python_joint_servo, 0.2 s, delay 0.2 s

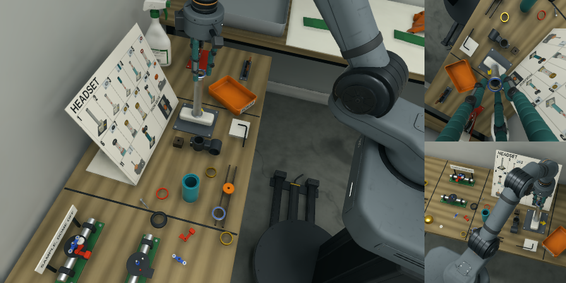R joints 11 4 39 90 -16 58 -33, 614 -135 226, 1 0 -100, -4 100 0, 39. Torso joints 815. Base. Camera 341 475 792, 19 -56 -81, -90 -42 8
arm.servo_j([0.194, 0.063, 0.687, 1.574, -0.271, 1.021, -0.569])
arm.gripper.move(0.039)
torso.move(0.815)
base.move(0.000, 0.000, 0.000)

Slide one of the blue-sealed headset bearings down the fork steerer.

arm.servo_j([0.186, 0.067, 0.729, 1.586, -0.260, 0.966, -0.543])
arm.gripper.move(0.034)
